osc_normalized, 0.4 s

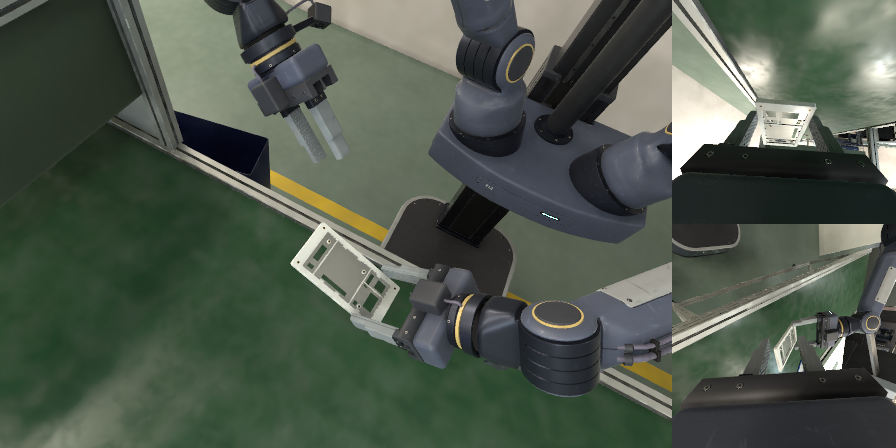R 489 -339 1106, 16 71 -68, 12 67 73, 41. L 594 -194 1002, -8 -77 -63, 100 -7 -3, 75. Camera 810 -210 1503, -49 -15 -86, -47 88 12

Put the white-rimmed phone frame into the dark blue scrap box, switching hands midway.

[0.226, 0.041, -0.095, 0.356, -0.048, -0.082, 0.26, -0.133, 0.023, 0.122, -0.184, -0.017, -0.254, -0.18]
